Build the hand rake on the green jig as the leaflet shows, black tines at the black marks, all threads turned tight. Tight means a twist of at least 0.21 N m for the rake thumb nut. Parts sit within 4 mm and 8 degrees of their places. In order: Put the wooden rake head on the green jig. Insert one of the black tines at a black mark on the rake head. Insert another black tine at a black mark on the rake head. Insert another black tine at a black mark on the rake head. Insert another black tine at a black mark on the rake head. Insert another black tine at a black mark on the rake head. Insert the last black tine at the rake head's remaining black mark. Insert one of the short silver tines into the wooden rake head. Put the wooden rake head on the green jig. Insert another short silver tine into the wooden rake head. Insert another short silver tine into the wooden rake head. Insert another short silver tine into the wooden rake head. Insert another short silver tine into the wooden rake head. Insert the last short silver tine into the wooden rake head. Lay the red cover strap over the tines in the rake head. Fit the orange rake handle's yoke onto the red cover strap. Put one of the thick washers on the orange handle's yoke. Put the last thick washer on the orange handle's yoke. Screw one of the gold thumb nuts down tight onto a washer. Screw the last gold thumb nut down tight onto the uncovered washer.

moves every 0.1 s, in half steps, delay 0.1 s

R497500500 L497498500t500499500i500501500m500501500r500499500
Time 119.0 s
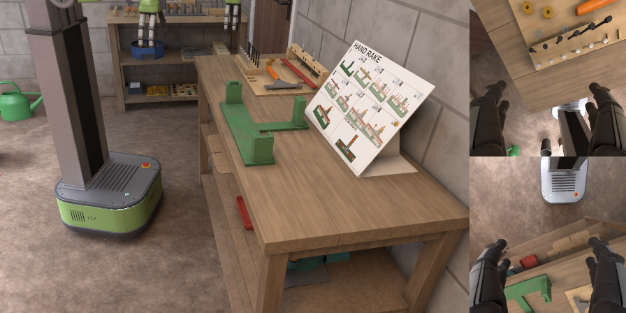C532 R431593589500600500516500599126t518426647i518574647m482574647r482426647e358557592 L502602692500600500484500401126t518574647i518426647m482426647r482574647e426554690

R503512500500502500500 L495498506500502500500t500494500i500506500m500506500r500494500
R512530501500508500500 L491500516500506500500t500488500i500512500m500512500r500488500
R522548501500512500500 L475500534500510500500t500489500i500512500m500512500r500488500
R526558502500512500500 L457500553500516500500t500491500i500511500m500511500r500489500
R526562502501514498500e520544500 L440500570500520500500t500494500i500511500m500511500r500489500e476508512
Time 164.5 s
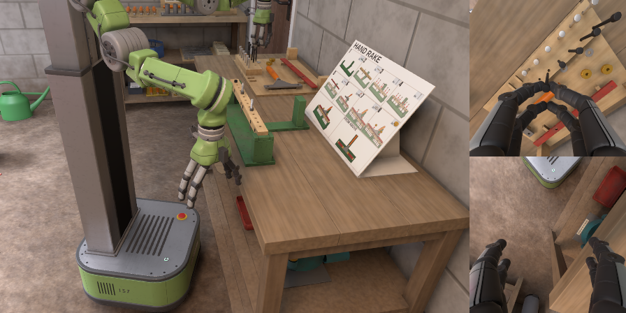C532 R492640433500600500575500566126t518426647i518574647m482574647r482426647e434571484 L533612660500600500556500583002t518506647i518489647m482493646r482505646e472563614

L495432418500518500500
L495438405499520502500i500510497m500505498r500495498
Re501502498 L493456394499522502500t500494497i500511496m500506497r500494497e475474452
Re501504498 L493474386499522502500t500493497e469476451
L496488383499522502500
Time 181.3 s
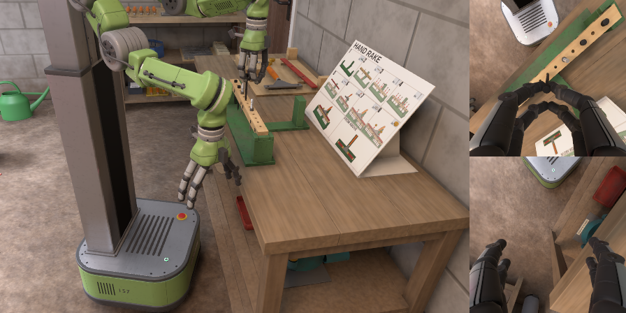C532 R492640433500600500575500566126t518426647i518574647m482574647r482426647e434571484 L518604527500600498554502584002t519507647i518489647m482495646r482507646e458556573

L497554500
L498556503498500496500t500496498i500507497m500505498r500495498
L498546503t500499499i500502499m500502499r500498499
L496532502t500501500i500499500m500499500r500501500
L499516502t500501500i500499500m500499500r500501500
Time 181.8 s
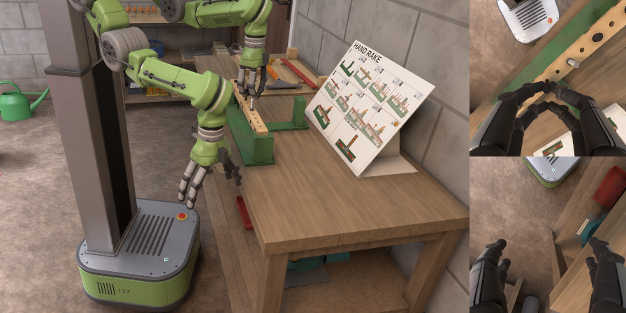C532 R492640433500600500575500566126t518426647i518574647m482574647r482426647e434571484 L518617527501600497554502584003t519508647i518489647m482495646r482507646e456562575

L499506502t500502500i500498500m500498500r500502500
Lt500503500i500498500m500497500r500502500
Lt500508500i500494500m500493500r500506500
Lt500513500i500489500m500489500r500509500
Lt500513500i500488500
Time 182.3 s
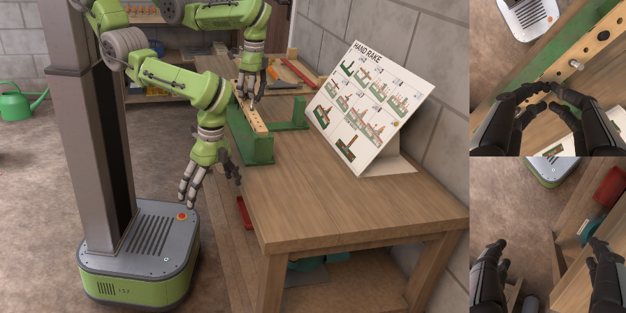C532 R491640433500600500575500566126t518426647i518574647m482574647r482426647e434571484 L518619526501600497554502584008t519510646i518487647m482491646r482510646e456563575

Lt500510500i500490499
L498496503t500506500i500493499
L498476503t500501501i500501500
L498454506t500497501r500501501
L503446517i500503501m500499500r500501500
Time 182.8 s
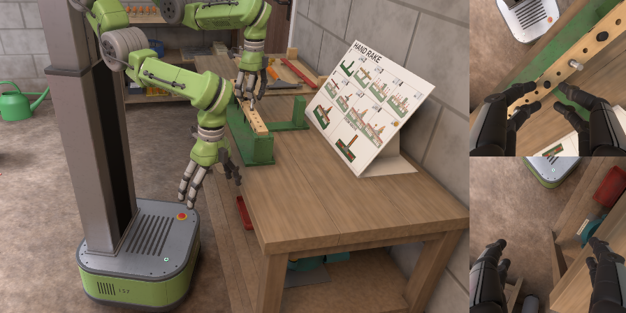C532 R492640433500600500575500566126t518426647i518574647m482574647r482426647e434571484 L518617527501600497554502584034t519523646i518474646m482482646r482518646e456562575

L508452533t500497500i500504500
L514468559i500501500m500501500r500499500
L519484583i500504500m500499500r500501500
L523496601502500501500m500499500
L526498610m500499500
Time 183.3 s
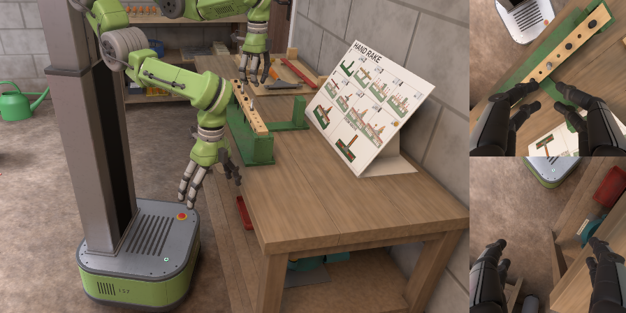C532 R492640433500600500575500566126t518426647i518574647m482574647r482426647e434571484 L521607538501600497554502584025t519519647i518479646m482482646r482519646e455559579

L528498614i500501500
L528500614
L528500614r500499500
L527500613503500500500
Re500498500 L524500614e516510519
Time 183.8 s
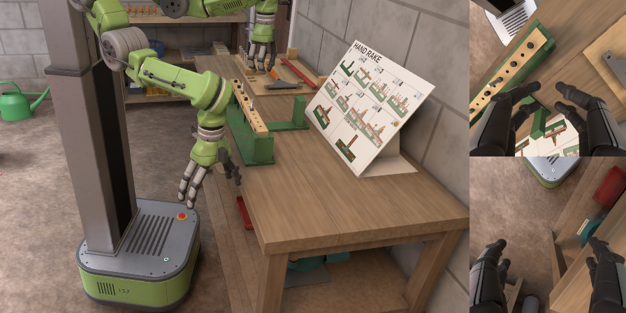C532 R492640433500600500575500566126t518426647i518574647m482574647r482426647e434571484 L529607567501600497554502584023t519519647i518481646m482481646r482520646e454560585

L518500615e518510520
L512498613503500500500e515506521
Re500500500 L503498606e510504520
L497500586
L492500569
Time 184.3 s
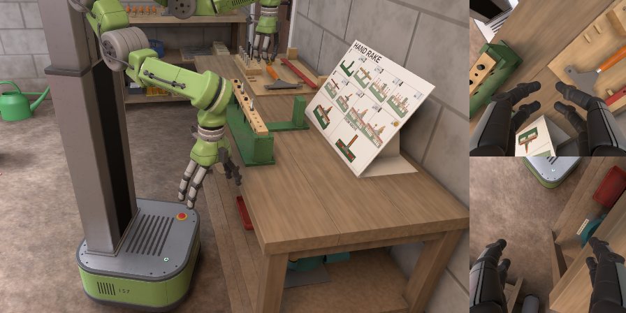C532 R492640433500600500575500566126t518426647i518574647m482574647r482426647e434571484 L533607595500600497554502584023t519519647i518481646m482481646r482519646e458562591

L494498560503500500500
L493498564
L492498583
L490500602
L492498613
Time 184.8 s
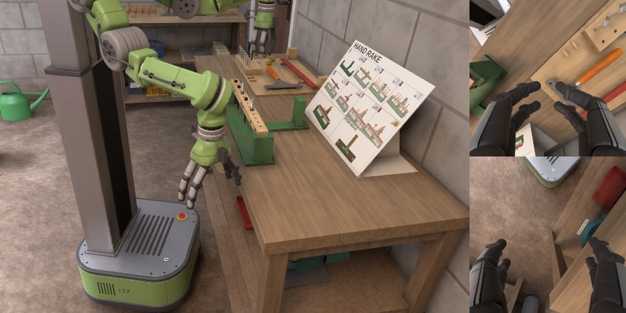C532 R492640433500600500575500566126t518426647i518574647m482574647r482426647e434571484 L532607614500600498554501584023t519519647i518481646m482481646r482519646e459562595

L494500617
L496498618503500500500
L494498617
L494498614504500501500
L494498614
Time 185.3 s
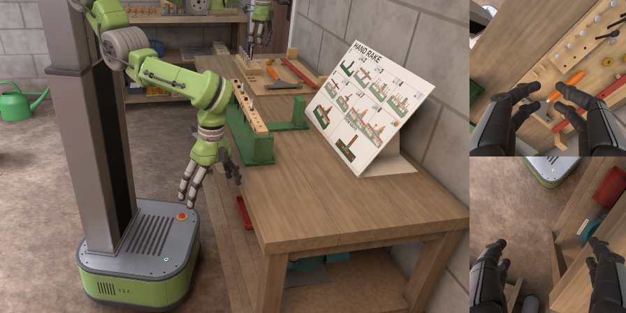C532 R492640433500600500575500566126t518426647i518574647m482574647r482426647e434571484 L530608644500600498554501584023t519519647i518481646m482481646r482519646e466561606

L496498615
L496500611
L497510596
L496522576
L498540548
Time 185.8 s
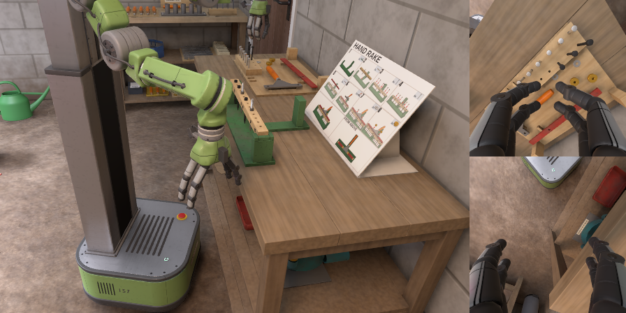C532 R492640433500600500575500566126t518426647i518574647m482574647r482426647e434571484 L529608673500600499554501584023t519519647i518481646m482481646r482519646e473557622

L498554526
L499558509
L500550500
L500536497
L498524496
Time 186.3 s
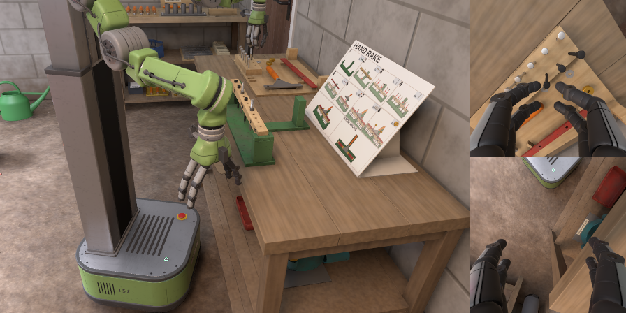C532 R492640433500600500575500566126t518426647i518574647m482574647r482426647e434571484 L529621680500600499554501584023t519519647i518481646m482481646r482519646e475560626

R498500499 L500512497
hold
hold
L498498499
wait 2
L498498496
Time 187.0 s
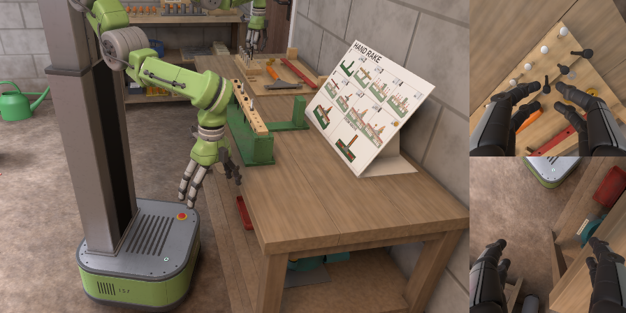C532 R492640433500600500575500566126t518426647i518574647m482574647r482426647e434571484 L529625680500600500554500584023t519519647i518481646m482481646r482519646e475561626

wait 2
Lt500499500
Lt500498499i500503499m500503499r500497499
Lt500495498i500507498m500507498r500494498
L497500498t500495500i500504500m500504500r500496500
Lt500497501i500503501m500503501r500497501
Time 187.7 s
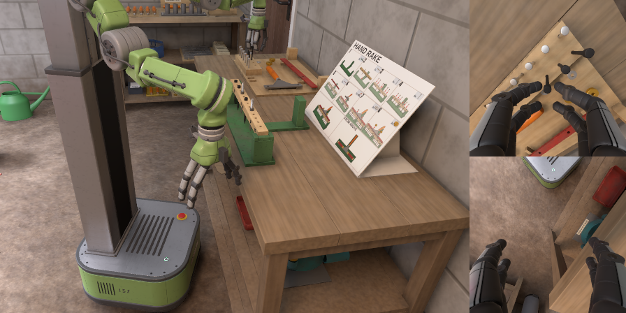C532 R492640433500600500575500566126t518426647i518574647m482574647r482426647e434571484 L529625680500600500554500584016t519516645i518485645m482484645r482515645e475561625

Lt500498501i500502501m500502501r500498501
Lt500496501i500504501m500504501r500496501
Lt500495500i500505500m500505500r500495500
Lt500495500i500505500m500505500r500495500
Lt500494500i500506500m500506500r500494500
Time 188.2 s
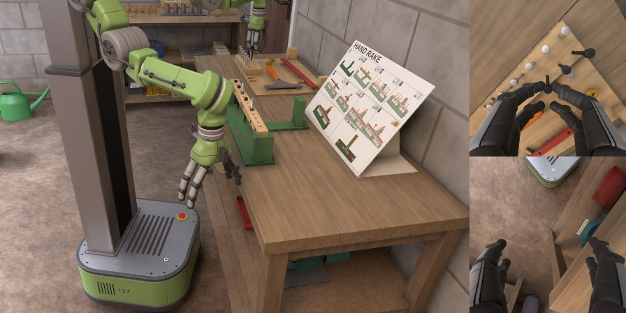C532 R492640433500600500575500566126t518426647i518574647m482574647r482426647e434571484 L529625680500600500554500584006t519510647i518489647m482489647r482511647e474561625

Lt500499500i500501500m500505500r500495500
Lt500498499i500502499m500503500r500498500
L498498499t500495497i500508496m500505497r500496497
Lt500493497i500510496m500507496r500493496
Lt500493497i500510496
hold
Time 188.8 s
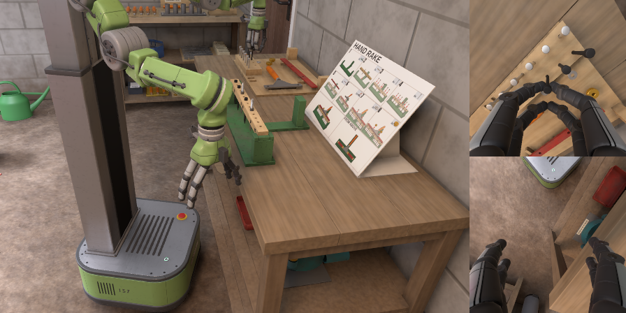C532 R492640433500600500575500566126t518426647i518574647m482574647r482426647e434571484 L529625680500600500554500584003t519509647i518490647m482494646r482506646e475561625

hold
L498476499
L497454498
L497438493
L499434484500502500500
L500432463500506500500e497492480
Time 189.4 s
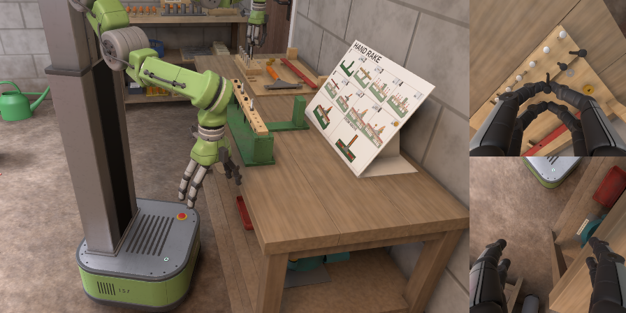C532 R492640433500600500575500566126t518426647i518574647m482574647r482426647e434571484 L529618679500600500554500584002t519508647i518490647m482494646r482506646e474559625

L501432441500512500500e495498469
Re500506500 L501434420499514502500
L501438407499514502500
L502454395499516502500
L501470390499516502500
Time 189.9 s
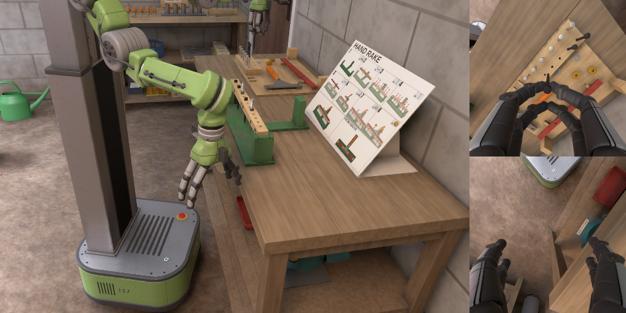C532 R492640433500600500575500566126t518426647i518574647m482574647r482426647e434571484 L530601664500600501562499579002t519508647i518490647m482494646r482506646e471558616

Re500502500 L502488385497516500500e472490443
L503496384497516500500
L503500384497516500500
L503502384499516502500
L503500384499516502500
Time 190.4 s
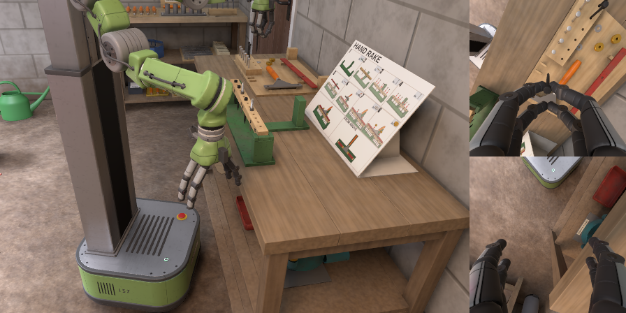C532 R492640433500600500575500566126t518426647i518574647m482574647r482426647e434572484 L531597635500600501572499569002t519508647i518490647m482494646r482506646e464556602

L504500385497514500500
L507500391497514500500
L508502400497514500500
L507502419497512500500
L506502437497508500500
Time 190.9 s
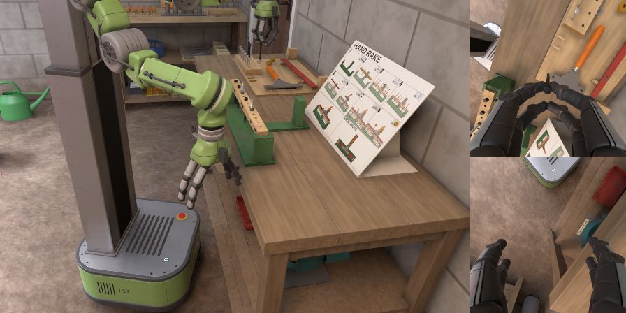C532 R492640433500600500575500566126t518426647i518574647m482574647r482426647e434572484 L533597606500600501581499559002t519508647i518490647m482494646r482506646e460556593

L503500441498508499500
L501498434498510499500
L493498414500512500500
L485500398499514502500
L477500389497514500500
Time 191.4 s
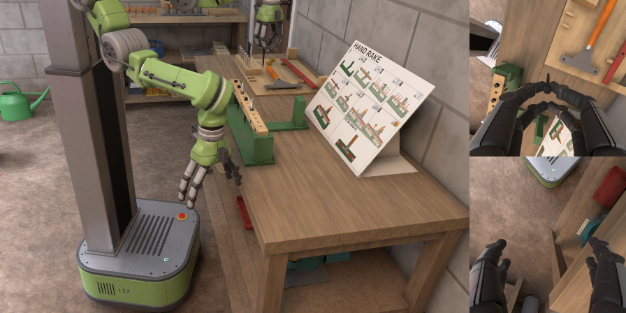C532 R492640433500600500575500566126t518426647i518574647m482574647r482426647e434572484 L534597588500600501586500552002t519508647i518490647m482494646r482506646e459555588

L471498390498514499500
L471498390500516500500
L470500392499516502500
L471500390497514500500
L470500392497514500500
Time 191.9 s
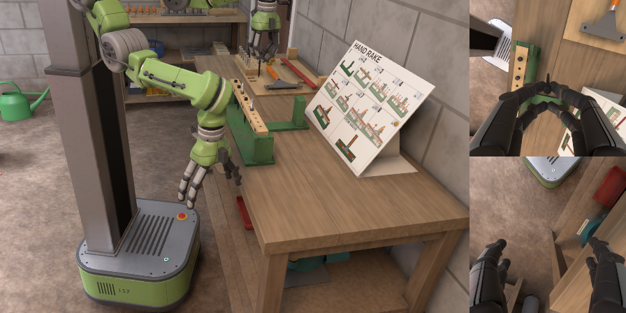C532 R492640433500600500575500566126t518426647i518574647m482574647r482426647e434572484 L527597559500600501592500539002t519508647i518490647m482494646r482506646e456554582

L470498392497516500500
L470498392497516500500
L470498394498514499500
L473500401500514500500
L478500422497512500500
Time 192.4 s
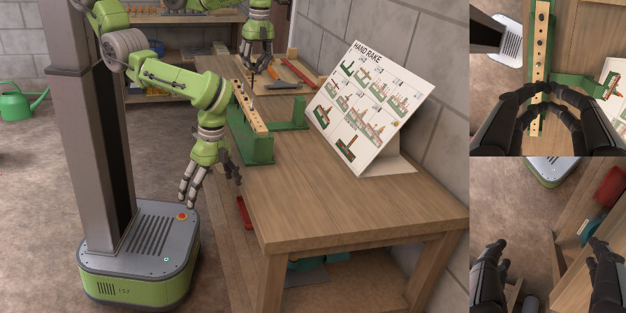C532 R492640433500600500575500566126t518426647i518574647m482574647r482426647e434572484 L520597531500600501596500527002t519508647i518490647m482494646r482506646e458552574

L485500445497508500500
L491506471
L495512489
L497512500
hold
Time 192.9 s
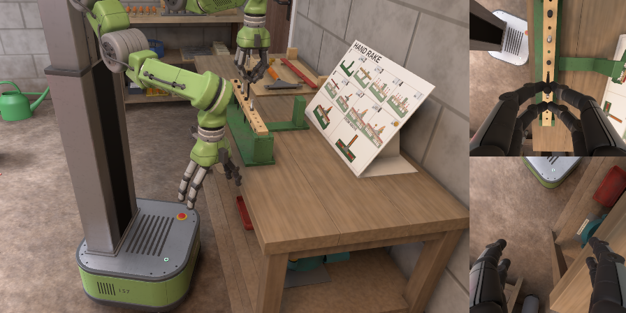C532 R492640433500600500575500566126t518426647i518574647m482574647r482426647e434572484 L516599517500600501598500521002t519508647i518490647m482494646r482506646e460551568

hold
L498500503
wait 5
L499498504
hold
hold
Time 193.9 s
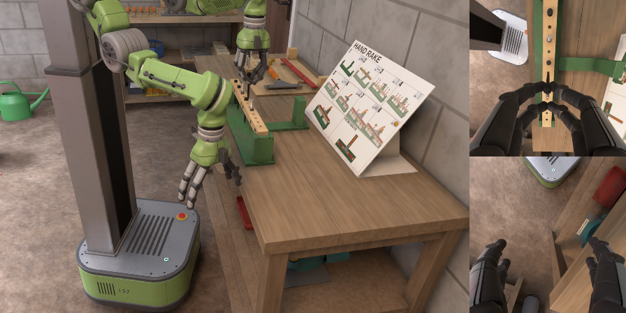C532 R492640433500600500575500566126t518426647i518574647m482574647r482426647e434572484 L516600517500600500598500521002t519508647i518490647m482494646r482506646e460552568

L498500503
hold
L498502503499500502500
L500508503496500502500
L500516503496500502500
L500522503
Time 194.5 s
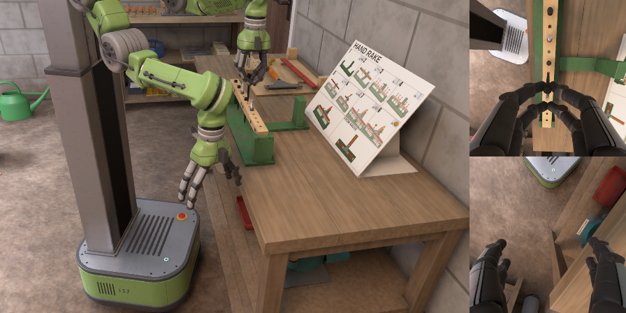C532 R492640433500600500575500566126t518426647i518574647m482574647r482426647e434572484 L517601518499600499598501521002t519508647i518490647m482494646r482506646e460552569

L499528502499500502500
L498540503
L498550503498500499500
L498556503497500498500
L499550502t500497499i500505498m500503499r500497499
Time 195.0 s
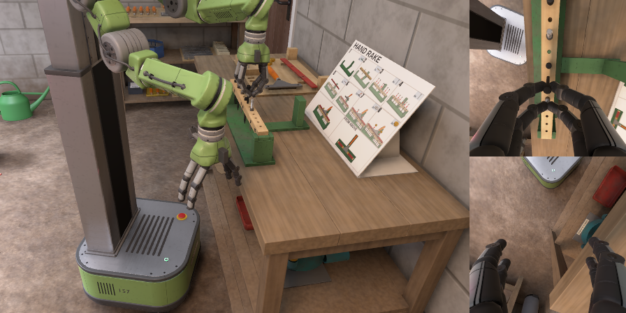C532 R492640433500600500575500566126t518426647i518574647m482574647r482426647e434572484 L517611518498600498598502521002t519508647i518490647m482494646r482506646e460557569

L499538502t500499500i500501500m500501500r500499500
L499524502t500501500i500499500m500499500r500501500
L498512503t500502500i500498500m500498500r500502500
Lt500502500i500498500m500498500r500502500
Lt500504500i500497500m500497500r500503500
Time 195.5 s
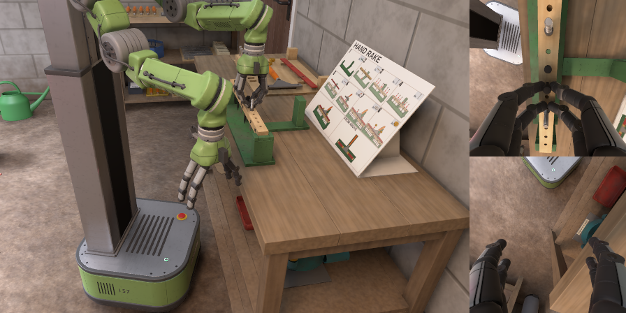C532 R492640433500600500575500566126t518426647i518574647m482574647r482426647e434572484 L517619518499600497598502521005t519509647i518489647m482492646r482508646e459560570

Lt500510500i500491500m500491500r500509500
Lt500512500i500489500m500491500r500509500
Lt500511500i500489499m500492500
Lt500503500i500492500
L498488503t500498500i500499500r500502500
